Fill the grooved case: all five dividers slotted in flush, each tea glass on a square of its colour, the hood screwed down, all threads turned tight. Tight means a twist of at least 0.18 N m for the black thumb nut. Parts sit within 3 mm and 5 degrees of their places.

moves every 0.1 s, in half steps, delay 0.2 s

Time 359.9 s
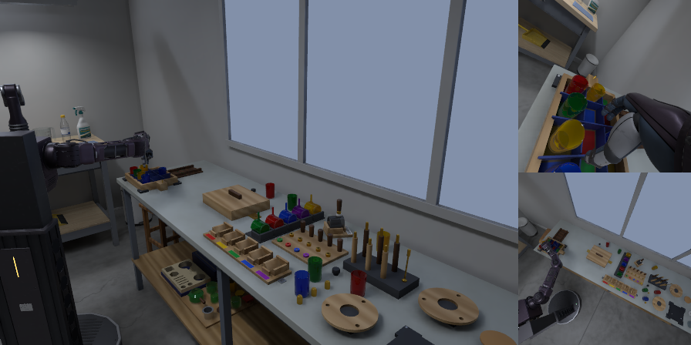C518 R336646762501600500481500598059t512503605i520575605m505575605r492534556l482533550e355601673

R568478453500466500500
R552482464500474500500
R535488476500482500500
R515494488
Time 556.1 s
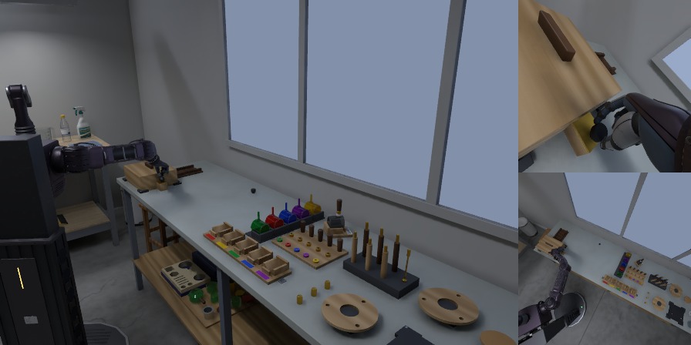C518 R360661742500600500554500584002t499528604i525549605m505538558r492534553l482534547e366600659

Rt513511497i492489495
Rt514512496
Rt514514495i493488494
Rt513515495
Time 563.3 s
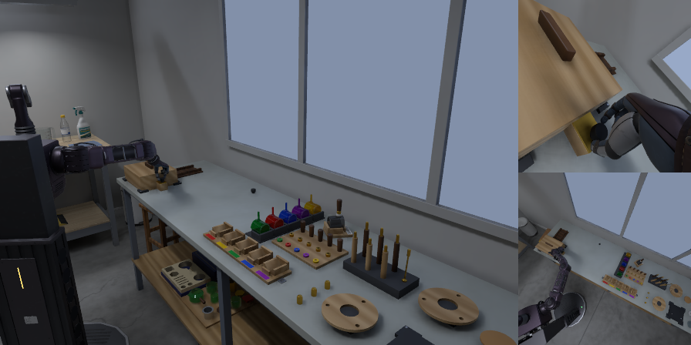C518 R360661742500600500554500584018t509518605i516560605m505538558r492534553l482534547e365600659

Rt504512499i497488498
Rt512515498i492485495
Rt514510499
Ri493489496
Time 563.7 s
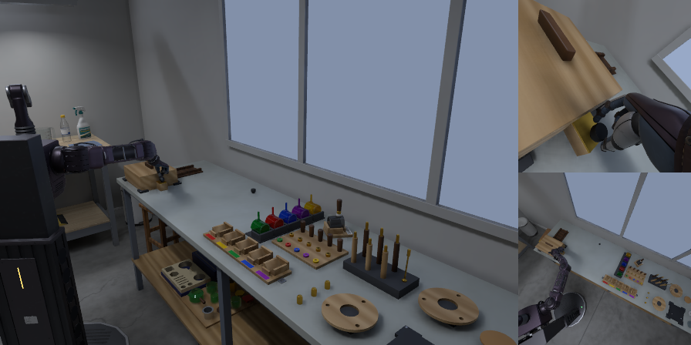C518 R360661742500600499554500584003t498528604i526549605m505538558r492534553l482534547e365601659

Rt514509499
Rt514510498i493489495
Rt514512496i493488494
Ri493488494
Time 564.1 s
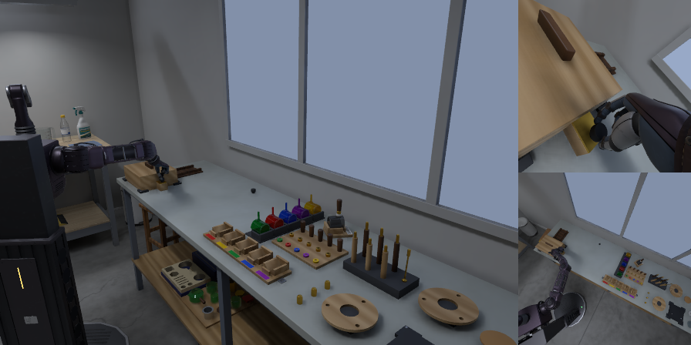C518 R360661742500600500554500584006t501526605i524551605m505538558r492534553l482534547e366600659

Rt513515495i494487494
Ri495486494
Rt511517494i497485495
Rt504500499i496501500
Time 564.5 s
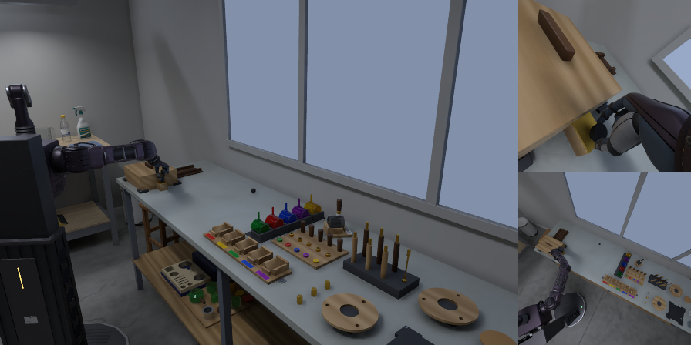C518 R360661742500600500554500584011t507523605i517554605m505538558r492534553l482534547e366601659

Rt502498499i498503500
Rt501496500i499505500
Rt499497500i501503500
Rt493499500i507501500
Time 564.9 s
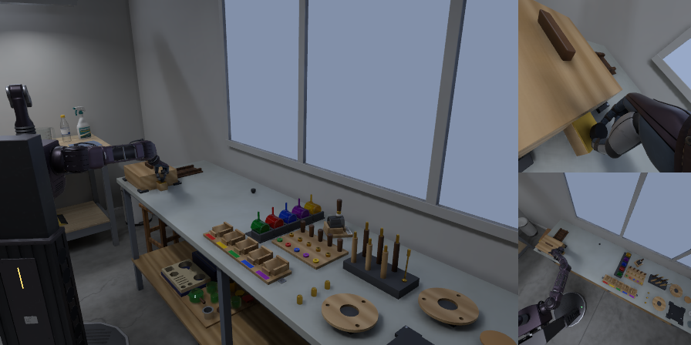C518 R360661742500600500554500584015t512520604i512558605m505538558r492534553l482534547e365601659

Rt487503500i513496500
Rt485507500i514493500
Rt491509500i509492500
Rt500511499i500490498
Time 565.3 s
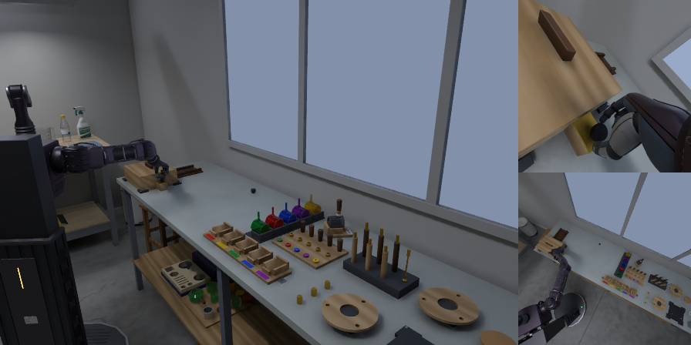C518 R360661742500600500554500584017t505519604i519559605m505538558r492534553l482534547e365600659

Rt509514499i493486496
Rt512515498i491485495
Rt514509499i493489496
hold
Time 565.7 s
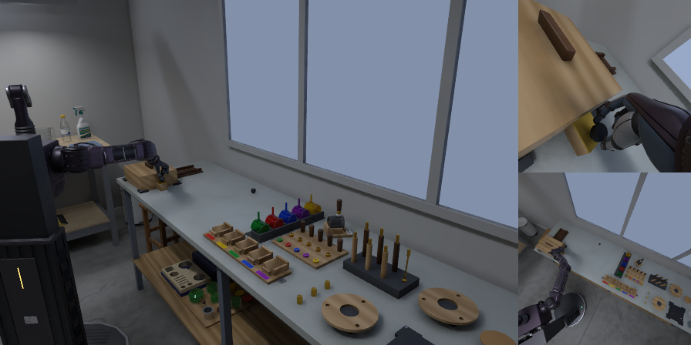C518 R360661742500600499554500584003t498528604i525549605m505538558r492534553l482534547e365601659

Rt514510498i494489495
Rt514511497
Rt514513496i494488494
Rt513514495i494487494
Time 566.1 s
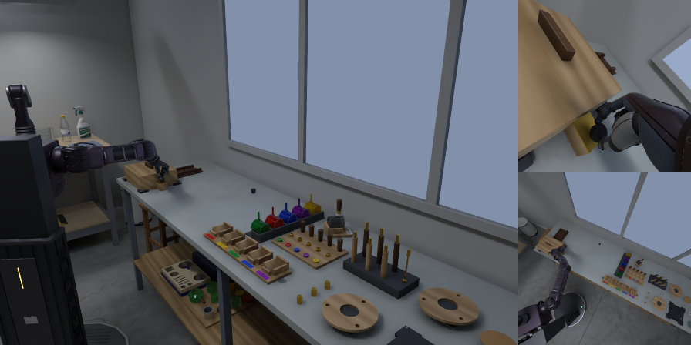C518 R360661742500600500554500584007t502525605i523552605m505538558r492534553l482534547e366600659

Rt513515494i494486494
hold
Rt510517494
Rt503499500i498502500
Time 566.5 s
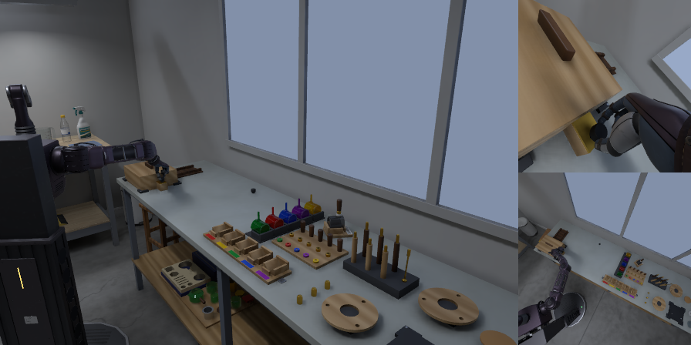C518 R360661742500600500554500584012t509522604i515555605m505538558r492534553l482534547e366601659

Rt501496500i499505500
Rt499496500
Rt495498500i505502500
Rt489501500i511499500
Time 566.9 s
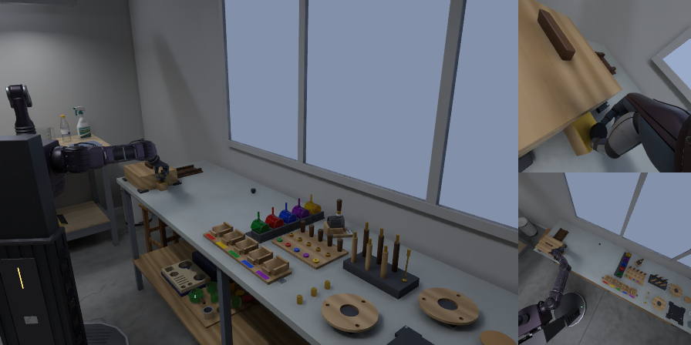C518 R360661742500600500554500584016t513519604i512559605m505538558r492534553l482534547e365600659

Rt485506500i515494500
Rt487508500i512493500
Rt496510500i504491499
Rt506513499i495488497
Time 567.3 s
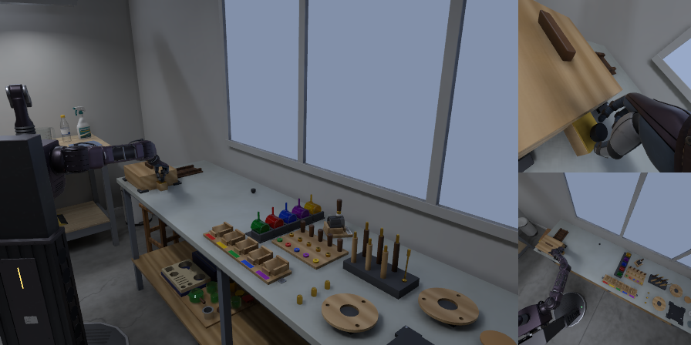C518 R360661742500600500554500584014t500521605i525557605m505538558r492534553l482534547e365600659

Rt512515498i491485495
Rt514510499i493489496
hold
Rt514509498i494489496
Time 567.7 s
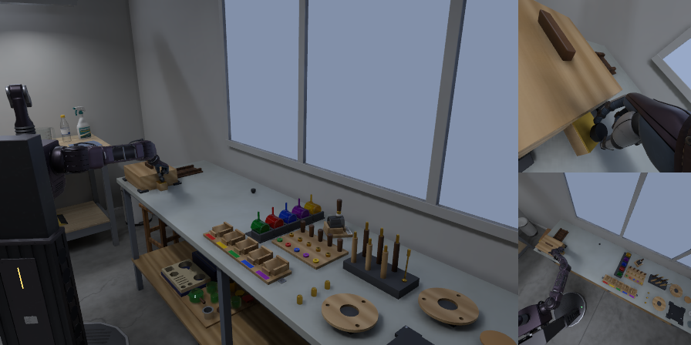C518 R360661742500600499554500584003t499528604i525549604m505538558r492534553l482534547e365601659

Rt513511497i493489495
Rt514512496
Rt513513495i493488494
Rt513515495
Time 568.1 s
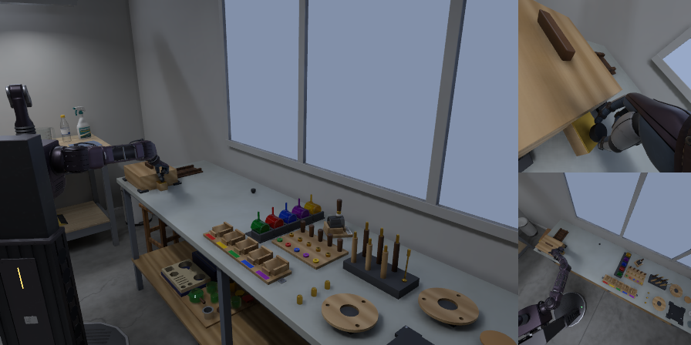C518 R360661742500600500554500584007t503525605i522552605m505538558r492534553l482534547e366600659

Ri495486495
Rt510517494
Rt504500499i496501500
Rt502497499i498503500
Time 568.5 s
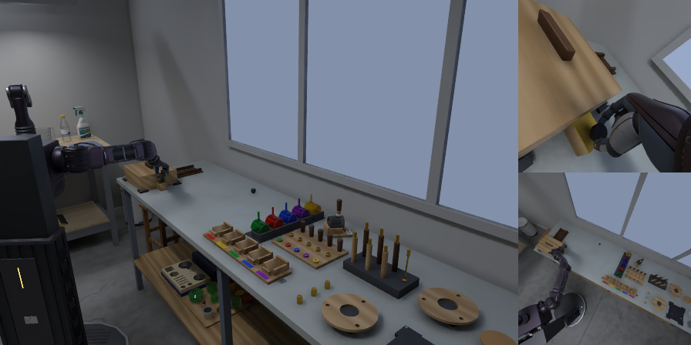C518 R360661742500600500554500584012t510522605i515555605m505538558r492534553l482534547e366601659

Rt501496500i499505500
Rt498497500i502503500
Rt491500500i508500500
Rt486504500i514496500
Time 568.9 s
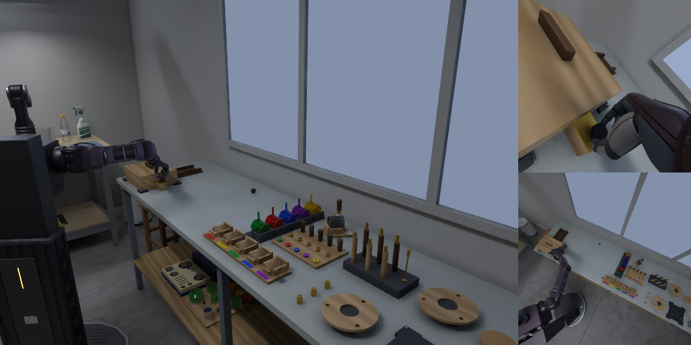C518 R360661742500600500554500584017t513519604i512559605m505538558r492534553l482534547e365600659

Rt485508500i513493500
Rt492509500i507492499
Rt502512499i499489498
Rt511515499i493486496
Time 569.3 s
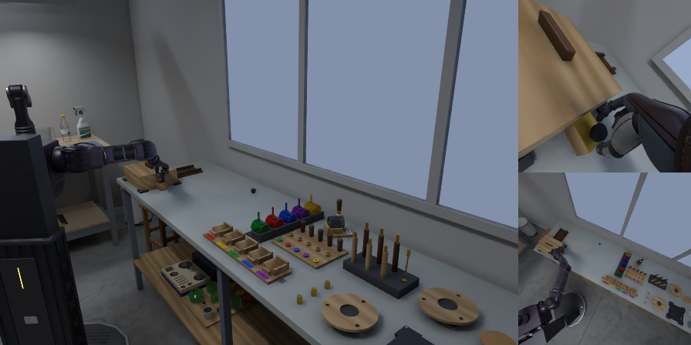C518 R360661742500600500554500584011t497522604i527555605m505538558r492534553l482534547e365600659

Rt513514498i492485495
Rt513507499i494489496
Ri493490496
Rt514508498i493489495
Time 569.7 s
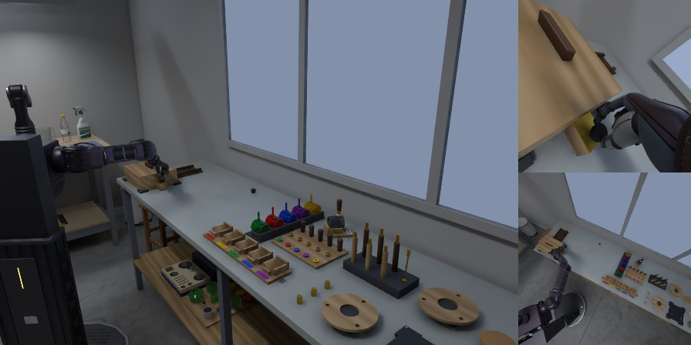C518 R360661742500600499554501584002t498529604i525549605m505538558r492534553l482534547e365600659

Rt513510497i492489495
Rt513512496
Rt513514495i494487494
Rt512516494i496486494
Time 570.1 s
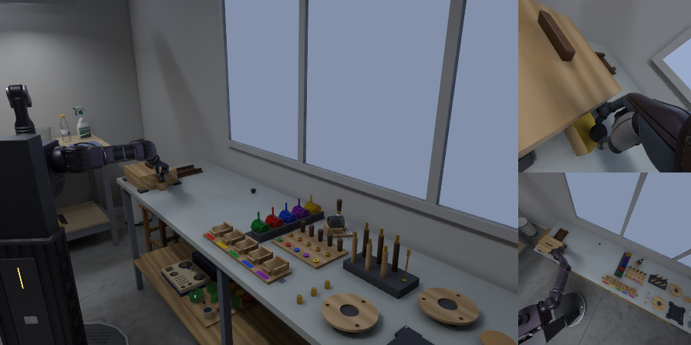C518 R360661743500600500554500584008t504524605i521553605m505538558r492534553l482534547e365600659

hold
Rt508518494
Rt502498500i498502500
Rt501496500i498505500
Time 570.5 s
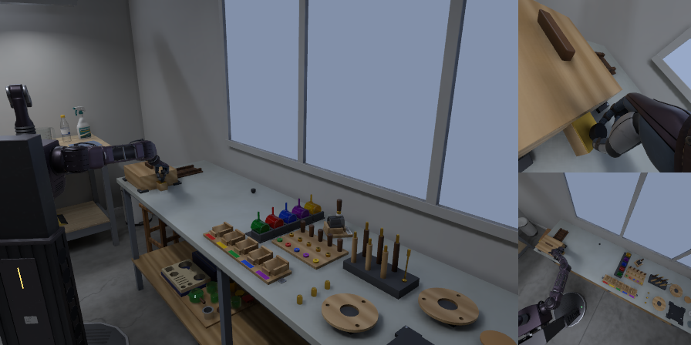C518 R360661742500600500554500584012t512522604i514555605m505538558r492534553l482534547e366601659

Rt499496500i499505500
Rt494498500i505502500
Rt488502500i512498500
Rt485506500i514493500
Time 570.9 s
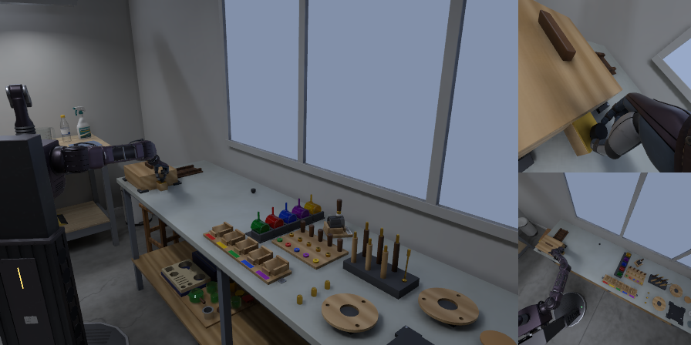C518 R360661742500600500554500584018t512518604i513560605m505538558r492534553l482534547e365600659

Rt489509500i510492500
Rt498510500i502490499
Rt508514499i495487497
Rt513515498i492485495
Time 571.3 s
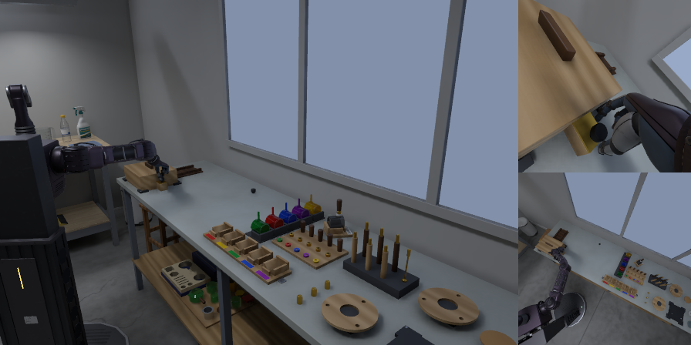C518 R360661742500600500554500584009t496524605i528553605m505538558r492534553l482534547e365600659

Rt514509499i493489496
hold
Rt514509498i493489495
Rt513511497i493489495
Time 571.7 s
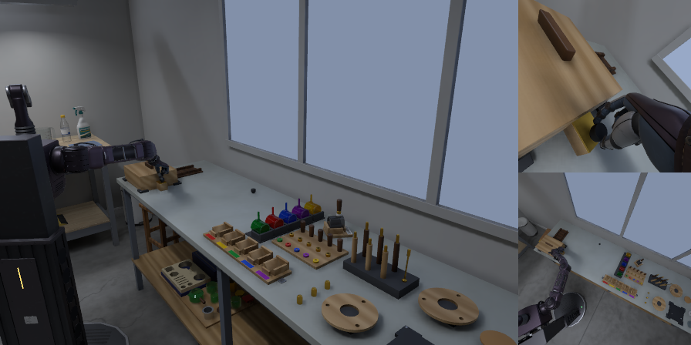C518 R360661742500600500554500584004t500527605i525550605m505538558r492534553l482534547e366601659

Rt514513496i493488494
Rt513514495i493488494
Rt513515494
Ri496485494
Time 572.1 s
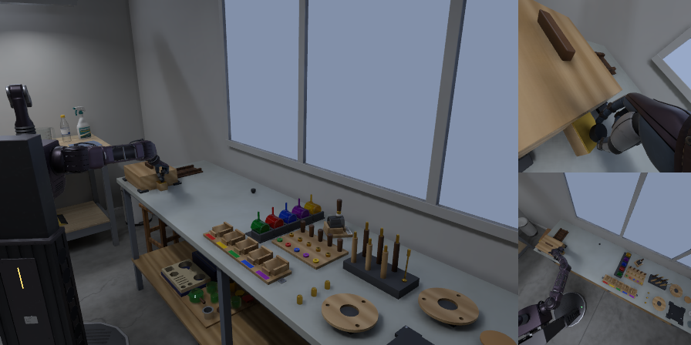C518 R360661743500600500554500584009t505523605i520553605m505538558r492534553l482534547e366601659

Rt509517494i499485495
Rt503500500i498501500
Rt501497500i500504500
Rt500496500i499505500
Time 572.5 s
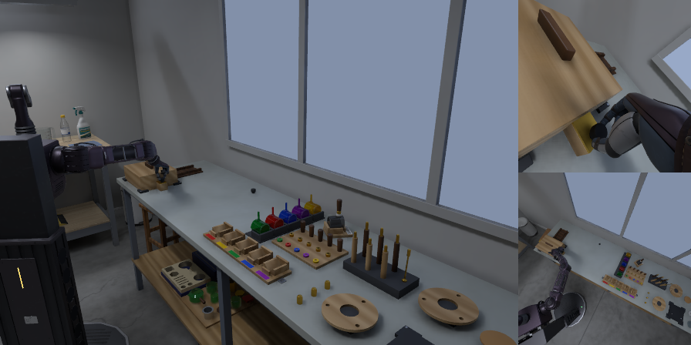C518 R360661742500600500554500584012t513521604i513555605m505538558r492534553l482534547e366601659

Rt496497500i503503500
R498500498t489500500i509499500
Rt485505500i514495500
Rt486508500i513492500
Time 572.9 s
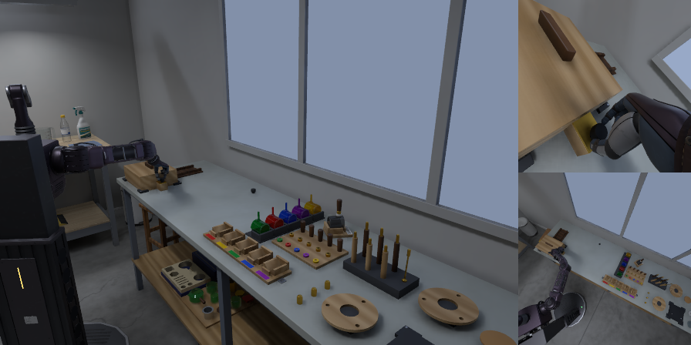C518 R360661742500600500554500584019t511518604i514560605m505538558r492534553l482534547e365601659

Rt494510499i506492499
Rt505512499i498488498
Rt512515498i492485495
Rt514509499i492488496
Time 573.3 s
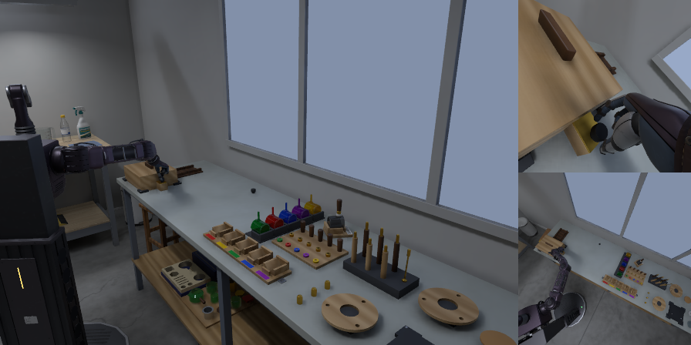C518 R360661742500600500554500584006t496526604i528552605m505538558r492534553l482534547e365601659

hold
Rt512507499
Rt513509498i494489495
R498498498t513510497i494489495
